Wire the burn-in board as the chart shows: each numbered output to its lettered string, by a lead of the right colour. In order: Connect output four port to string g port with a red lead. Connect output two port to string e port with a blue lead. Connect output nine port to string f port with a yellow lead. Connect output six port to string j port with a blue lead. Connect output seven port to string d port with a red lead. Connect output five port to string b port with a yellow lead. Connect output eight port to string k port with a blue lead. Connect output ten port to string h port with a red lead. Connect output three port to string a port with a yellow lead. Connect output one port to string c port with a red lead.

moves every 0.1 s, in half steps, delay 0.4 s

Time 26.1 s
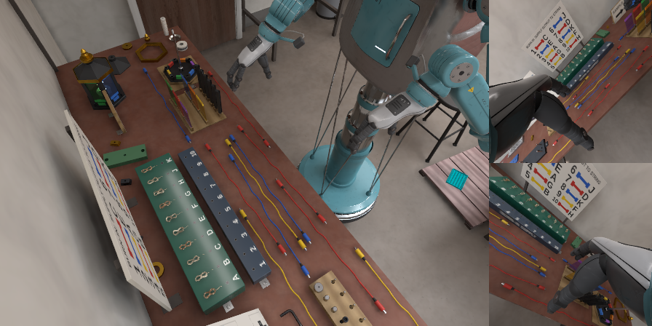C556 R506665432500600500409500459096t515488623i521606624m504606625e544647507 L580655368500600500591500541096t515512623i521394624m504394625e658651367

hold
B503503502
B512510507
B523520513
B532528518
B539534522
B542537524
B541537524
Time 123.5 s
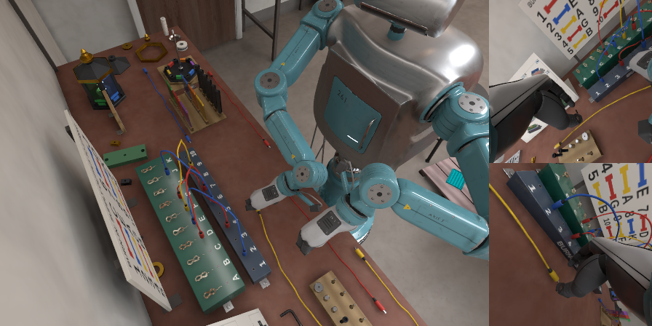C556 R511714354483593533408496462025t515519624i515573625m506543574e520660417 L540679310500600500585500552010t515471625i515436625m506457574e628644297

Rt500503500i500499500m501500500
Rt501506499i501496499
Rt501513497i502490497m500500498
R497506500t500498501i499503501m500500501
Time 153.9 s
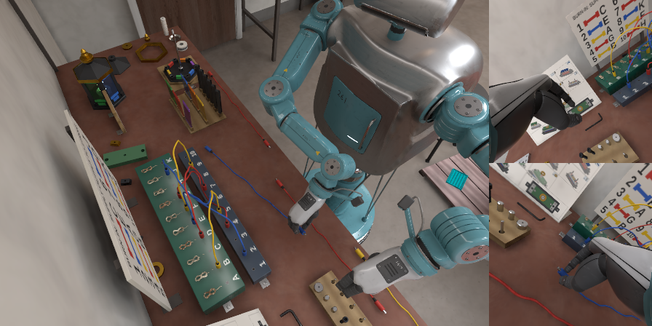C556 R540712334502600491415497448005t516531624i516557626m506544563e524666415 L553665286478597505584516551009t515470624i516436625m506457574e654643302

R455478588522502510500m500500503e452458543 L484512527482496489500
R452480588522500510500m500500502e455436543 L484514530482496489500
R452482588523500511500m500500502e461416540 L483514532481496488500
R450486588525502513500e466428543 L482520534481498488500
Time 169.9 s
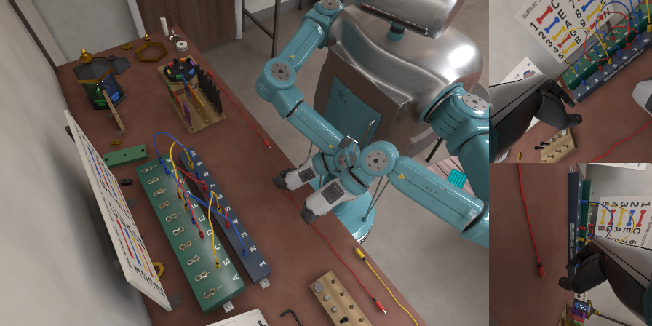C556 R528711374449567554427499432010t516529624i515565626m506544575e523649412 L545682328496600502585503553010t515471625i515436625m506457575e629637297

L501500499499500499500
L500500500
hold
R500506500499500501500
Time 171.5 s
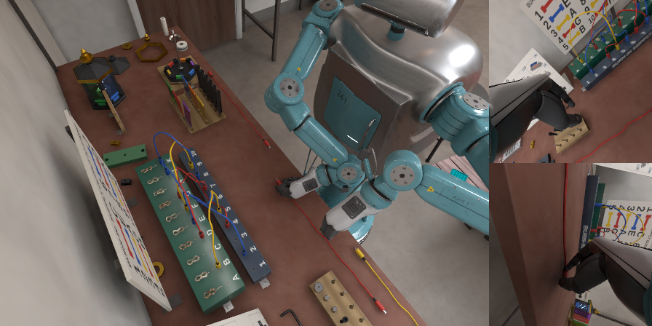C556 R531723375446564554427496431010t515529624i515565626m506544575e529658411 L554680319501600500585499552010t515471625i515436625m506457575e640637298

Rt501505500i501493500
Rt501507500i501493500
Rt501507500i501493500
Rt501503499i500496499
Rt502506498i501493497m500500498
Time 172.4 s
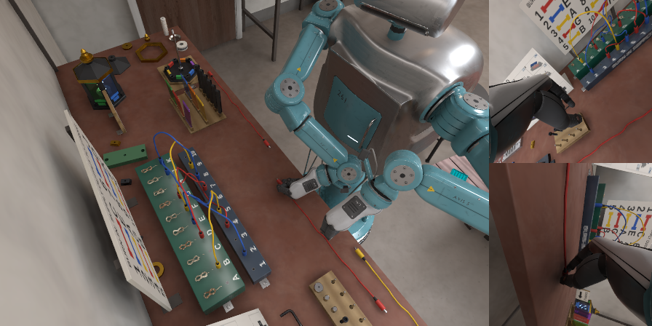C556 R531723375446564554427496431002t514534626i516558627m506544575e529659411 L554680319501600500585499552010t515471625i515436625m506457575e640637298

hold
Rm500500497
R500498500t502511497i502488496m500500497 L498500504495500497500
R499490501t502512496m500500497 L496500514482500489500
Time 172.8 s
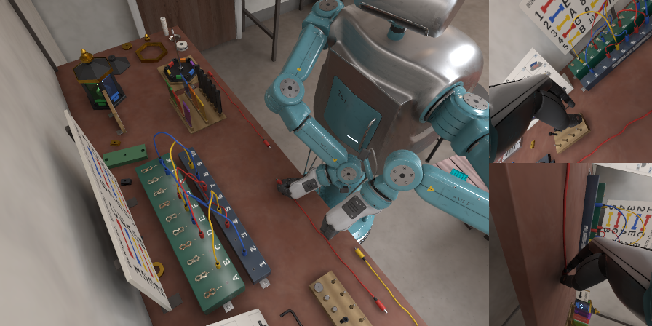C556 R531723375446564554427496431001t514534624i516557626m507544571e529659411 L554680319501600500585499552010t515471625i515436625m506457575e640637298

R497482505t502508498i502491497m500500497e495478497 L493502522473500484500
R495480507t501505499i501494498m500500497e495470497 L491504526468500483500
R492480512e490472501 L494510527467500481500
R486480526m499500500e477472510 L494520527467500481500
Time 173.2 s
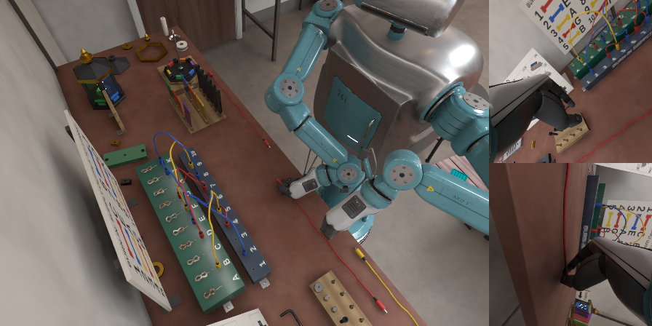C556 R531723375446564554427497431001t514534624i516557626m507544568e529659411 L554680320502600499585499553010t515471625i515436625m506457575e639637298

R473484542t501507498m500500501e465472518 L493532528467498481500e397492520
R463488557e455472527 L493546528468498483500e395486529
R458490570e448474535 L493556525470500484500e397482538
R456492574m500500501e447478542 L496560522473500484500e401484545
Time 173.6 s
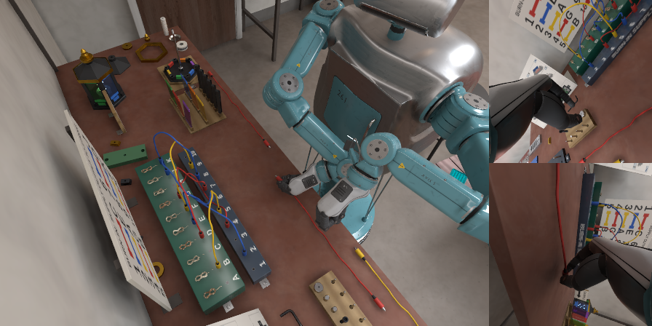C556 R530719377446564554428496431002t514533625i516557626m507544564e527653411 L554681324514596477585500553010t515471625i515436625m506457575e622634298

R455494575e448482547 L496562520475498484500e408488553
R453496577t501508498i501492498 L498562518477498486500e412494554
R452498578t501506498i501494498m500500499 L500560518479500489500e420502558
R453498577 L505558517481500490500e429510558
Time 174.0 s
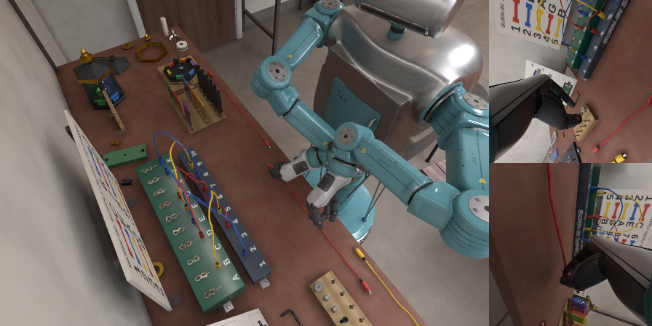C556 R523717388446565554428496431002t514533625i516557626m507544565e517647416 L553690329526586456585501553010t515471625i515436625m506457575e600631304

R455498575m499500500 L509552516485500492500e440514556
R458500573m500500501 L513546515489500494500e455520546
R462500566 L513538512492500497500e470526529
R472500549 L512528508e483526517
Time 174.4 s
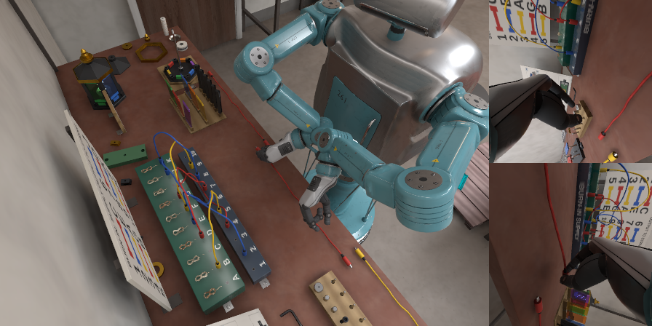C556 R513716405446565554428496431002t514533625i516557626m507544566e506643427 L552703332535573442584502554010t515471625i515436625m506457575e580630315

R480500531 L510518505497500500500
R491500514 L504508502
hold
hold
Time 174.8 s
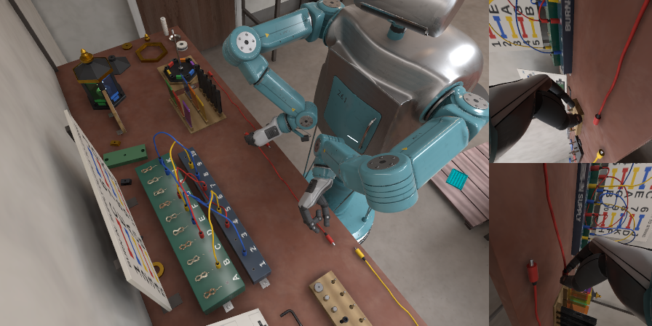C556 R503715420446565554428496431002t514533624i516557625m506544566e498639439 L555712335539565435584503553010t515471625i515436625m506457575e570635325

L509514510500504497500
L517528517500506497500
L515530514500506500500
L505526506
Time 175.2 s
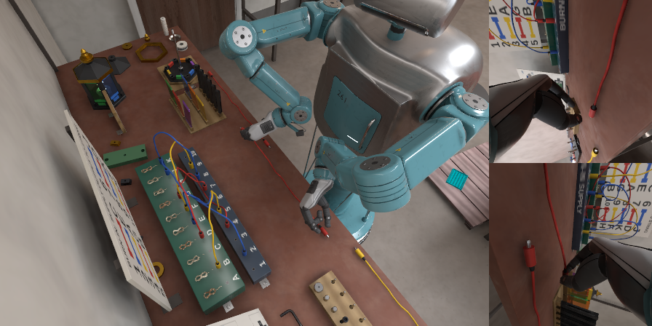C556 R501715424446564554427497431002t514533624i516557625m507544566e496638443 L556715335539565434584504553010t515471625i515436625m506457575e569637326

L501522501
L500516500
L500512500
L500508500
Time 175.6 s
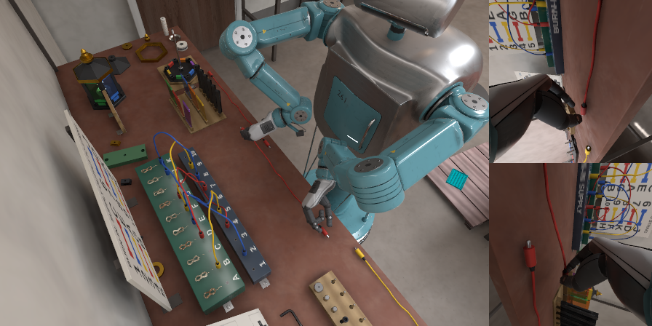C556 R501715424446564554427497431002t514533624i516557625m507544566e496638443 L558719338537564433586503551010t515471625i515436625m506457575e567641328

L500504500
hold
L499502499t501500500
Lt502500500
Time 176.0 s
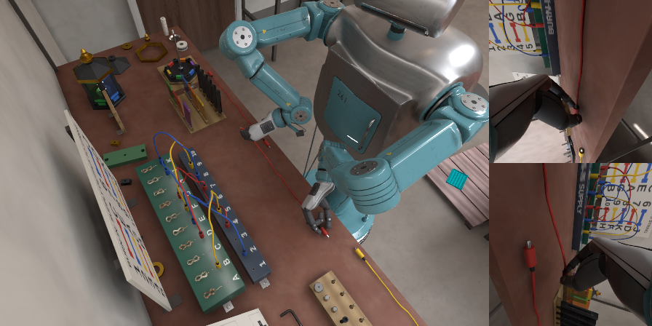C556 R501715424446564554427497431002t514533624i516557625m507544566e496638443 L559723338537564433586503550010t515471625i515436625m506457575e567644329

Lt502497500i500503500
Lt501494500i500505500
Li500505500
Lt502494500i501505500
Lt502494500i501506500
Lt502496500i501506500
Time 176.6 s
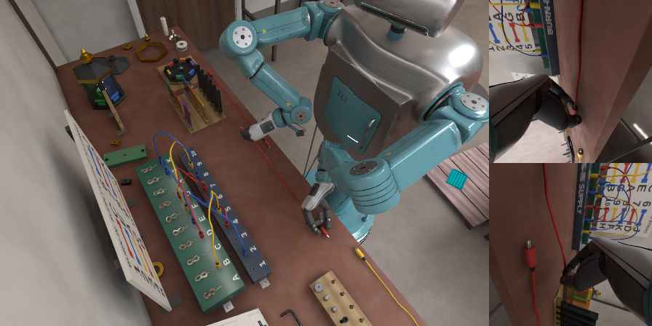C556 R501715424446564554427497431002t514533624i516557625m507544566e496638443 L558723338537564433586503550010t514471625i515436625m506457575e567645329

Lt502496498i501505498m500500499
Lt502492497i502508496m500500497
Lt502490497i502510496
Lm500500497
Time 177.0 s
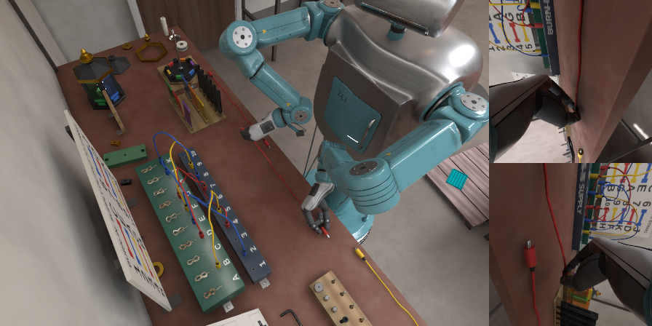C556 R501715424446564554427497431002t514533624i516557625m507544566e496638443 L558723338537564433586504550002t514466625i516441626m506457575e567645329

Lm500500497
Lt501491497m500500497
hold
L500500500t501489496i501511496m500500497
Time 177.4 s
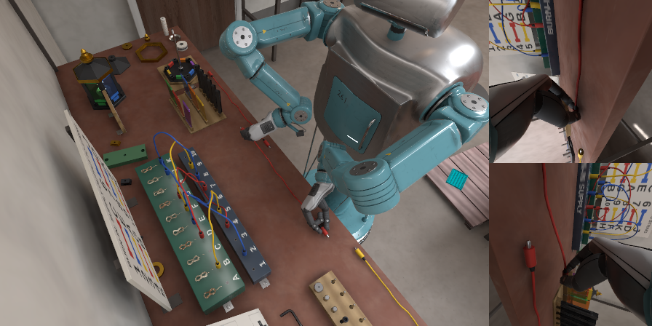C556 R501715424446564554427497431002t514533624i516557625m507544566e496638443 L558723338537564433586504550001t514465624i516442625m506457572e567645329

R496494496497500497500 L492486497504500499500i502512496m500500497
R491486492495500494500 L481466493510500502500t502490497i502511496m500500497
R484474491491500490500 L465442491514500506500t501494498i501507498m500500497e524434473
R478464490487502485500 L455426489518500511500t501495499i500506499m500499498e534420469
R469452493484502482500 L448416493520500517500
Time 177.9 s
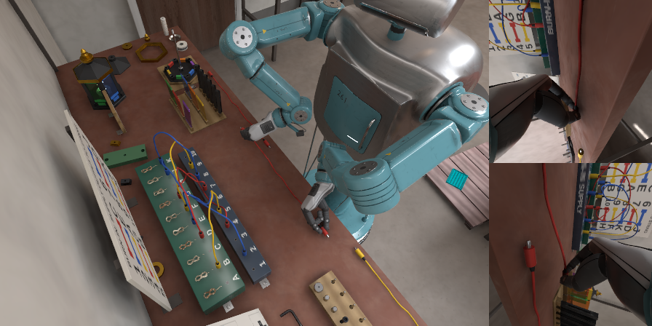C556 R501715424446564554427497431002t514533624i516557625m507544566e496638443 L558723338537564433586504550000t514464624i516442626m506456569e567645329

R463446495480504480500 L445412498523500520500i501506498
R458442498479504479500 L442410501524500521500m500500501
R457442500480504480500 L442412501523500523500
R457442500478504482500 L443412502523500523500e548452481
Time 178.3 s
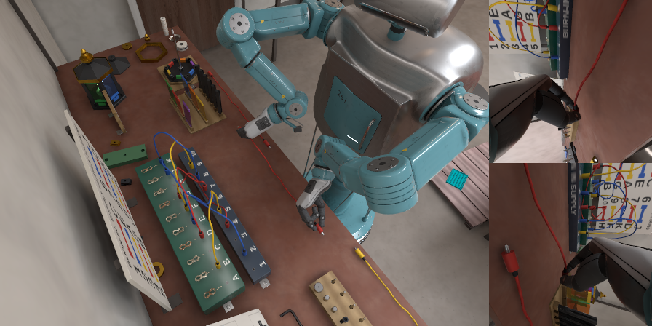C556 R498711422451572550427498432002t514533624i516557625m507544566e494631450 L551713336534572439586502551001t514465624i516442626m506456565e572632323

R455440500478506482500 L443414502523502523500
R454440503477506480500e517482592 L442414504524502524500
R454442503476506482500e521486581 L440418505524502524500
R453444502476506482500e520496573 L435420505524502524500
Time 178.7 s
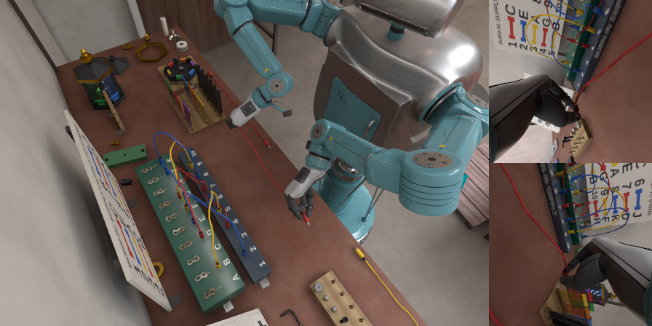C556 R490699421464584540425499434002t514533624i516557625m507544566e492621472 L539694337521586453585507551002t514466625i516442626m506456565e583620316

R453448502476506482500 L430426506523504525500
R453452502476506482500 L426432507523504525500
R452456500476506482500 L423438507521504524500t501492498i501506498
R452460500476506482500 L417444509521504524500t501491497i501507497m500500499e485502508
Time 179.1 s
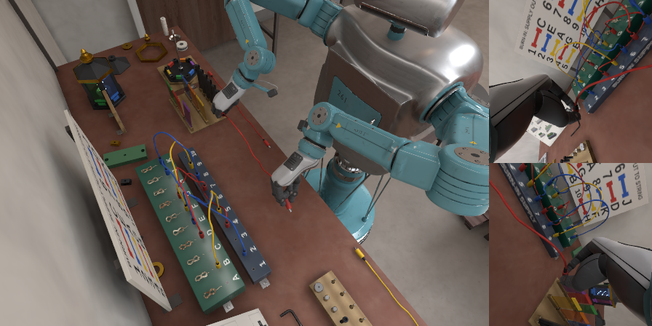C556 R481687421478594526422499438002t514533624i516557625m507544566e495617492 L526676338505595469584513552002t514466625i516442626m506456566e592612314

R452466500473506481500 L413452511521506524500t501490497i501509497m500500498e477504513
R453472502473506481500 L409460512520506522500t501489497i501510497e471514512
R453476502474506483500 L406468512518504524500t501488496i502511496e461518519
R453482499474506483500 L402478513517504522500i502512496m500500499e453522526
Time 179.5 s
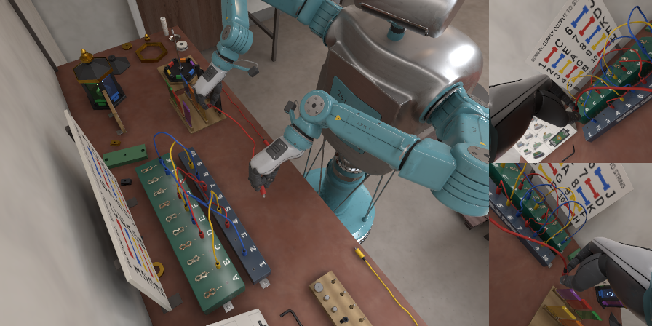C556 R471677420493599509419500441002t514533624i516557625m507544566e498619503 L509661340487598485583519553002t514466625i516442626m506456566e592612313

R455488497473508484500 L402488513516506521500e450528528
R458494498473508484500 L400498514516506521500e447530534
R459498496474506486500 L399504515517506522500
R462506494474506486500 L401518516519506521500
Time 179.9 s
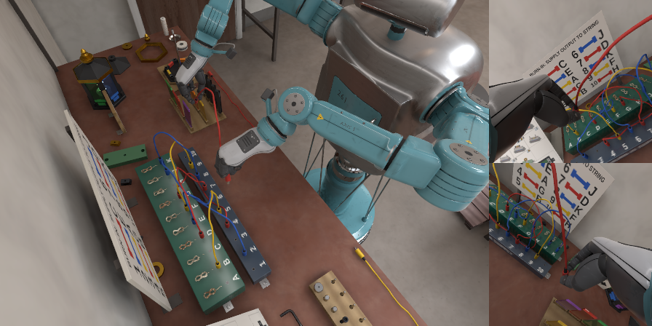C556 R462670419507599490417500445002t514533624i516557625m507544566e500622508 L489652343471596500581524553001t514465624i516442625m506455564e586614317

R464514489475506487500 L406536517519506518500
R471524486477504489500 L417558518517506517500
R481534482481504490500 L434578519518506514500
R494542478486502494500 L455592519516504509500
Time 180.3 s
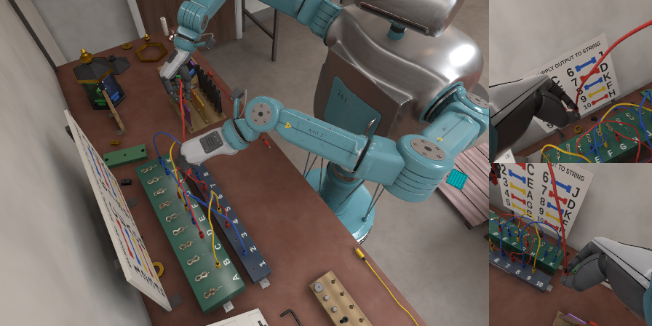C556 R453668418518594470414500449002t514533624i516557625m507544566e499626510 L467650346458590513580529553001t514465624i516442625m506455563e575620324

R501548475490500495500 L471602518514504506500e482562524
R504556472492500497500 L482604522515504502500t501490497i501510497
R503562470492502497500e487516477 L487602528519502494500t501493498i501506498
R505568469490500495500 L496590538522502486500t501494498m500500501
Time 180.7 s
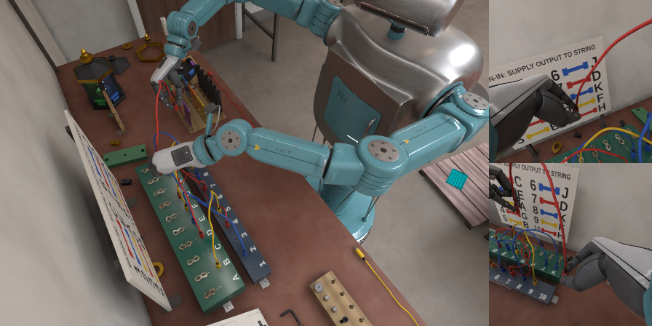C556 R447673414525586455412500452002t514533624i516557625m507544566e498631508 L449660350450582527579531553001t514465624i516442625m506455563e564633333

R506572468490500495500 L504576547522502480500
R506578468492500497500 L510566547523500477500m500500502
R506576471492500497500 L512558543520500477500
R505566479 L507548526512500487500
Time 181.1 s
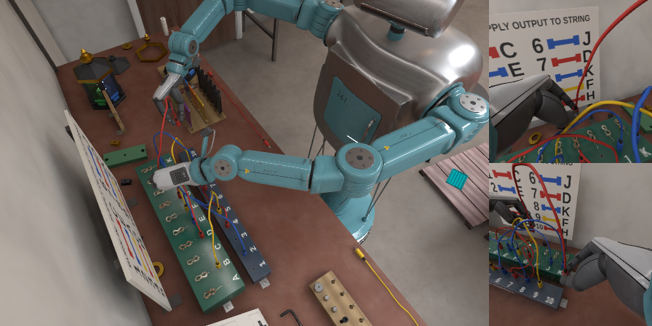C556 R448684408527582449412500452002t514533624i516557625m507544566e495635505 L445681355450578538580524555001t514465624i516442626m506455563e560646339

R503548489 L502536511503500495500
R502526496 L501522501
R501510499 L500506500500500500500
hold
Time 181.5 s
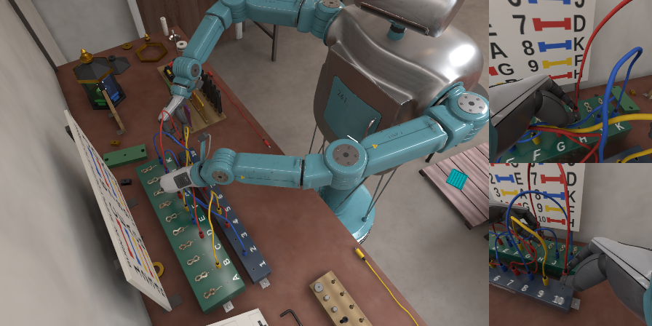C556 R449700401530577444412500452002t514533624i516557625m507544566e493643499 L447696365462577552582503557002t514465624i516442625m507455565e558653348

L500500500
hold
hold
hold
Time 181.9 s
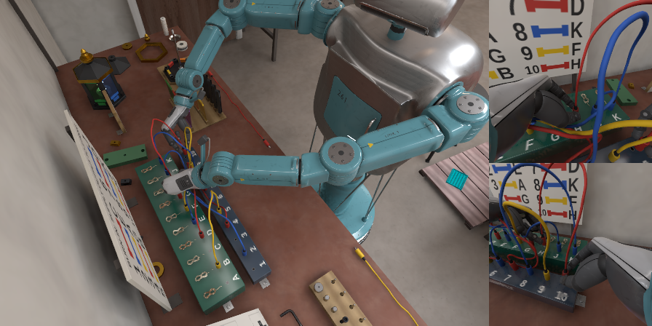C556 R450707399530577443412499452002t514533624i516557625m507544566e492647497 L447701366464577553582500557002t514465624i516442625m507455565e557656351

hold
hold
hold
hold
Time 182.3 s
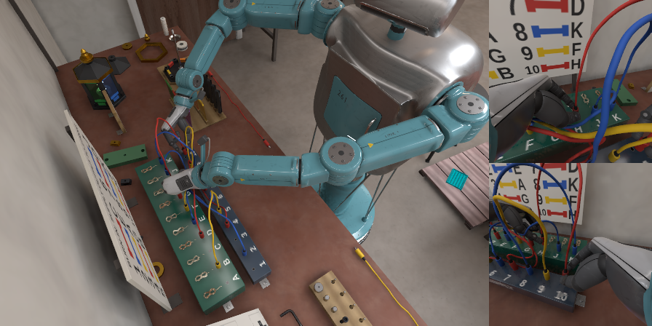C556 R450707400530577443412499452002t514533624i516557625m507544566e492647497 L447701366464577553582500557002t514465624i516442625m507455565e557656351

R500502500500500503500
R499504499500500506500t502508498 Lt501493498i501507498
R499506499501500507500m500500499 L499504499500500503500
R501510499501500507500e496484493 L499506499502500506500
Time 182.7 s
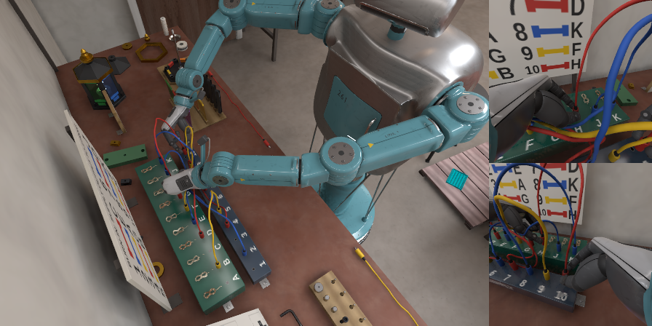C556 R450707400530577443412499452002t514533624i516557625m507544566e492647497 L447701366464577553582500557002t514465624i516442625m507455565e557656351

R501512499500500506500t501508498e498490494 L500510500
R499510499 L500510500
R500510500 L500510500
R500510500 L500510500
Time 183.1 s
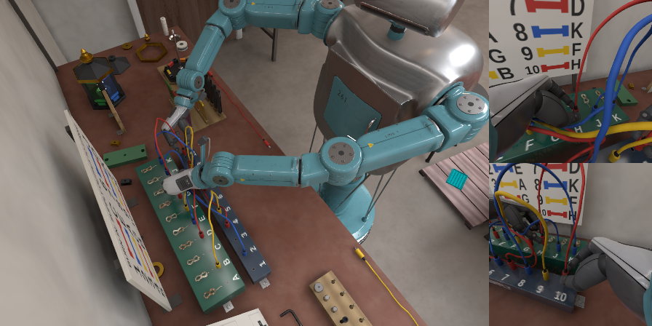C556 R450708399528578444412497452002t515533624i516557626m507544566e492646496 L447701366463577553582500557002t514465624i516442625m507455565e557656351

R500510500 L500510500t501492498i501508498m500500499
R500510500t501508498i501492498m500500499 L500512500t501490497i501509497
R500510500t501509497i501491497m500500498 L499512501t502489497i502511496m500500498
R500512500t501511497i502489497 L499512501t501487497i502512496
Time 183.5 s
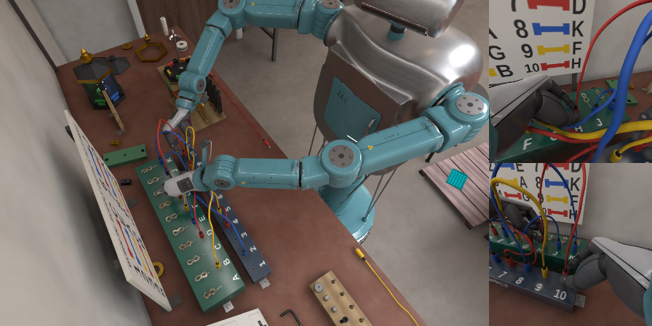C556 R450710399526578443412494452002t515534624i516557626m507544565e492646495 L447703366462575554582501557002t514465624i516442626m507455565e557658351

Rt500512497i502488496 L500512500t501486496i502513496
Rt499513496i502486495m500501499 Lt501484495i502514495
Rt499514495i502485494
Li503515494
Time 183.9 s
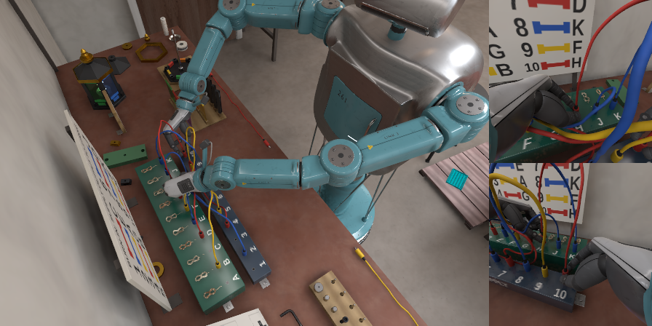C556 R450711399526578443412494452002t516534624i516557626m507544565e492646495 L447704366462575554582502557001t515465624i516443625m507455564e557658352

hold
hold
hold
hold
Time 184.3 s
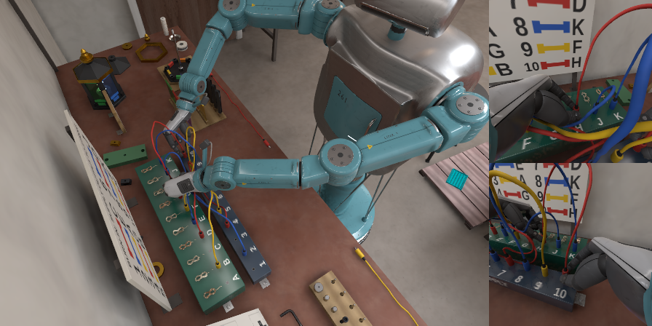C556 R450711399526578443412494452001t516535624i516557626m507545563e492647495 L447704366462575554582502557000t516465625i516443626m507456563e557658352

hold
hold
hold
R501510501t499516495i503482493 L503514500t501481493i502518493
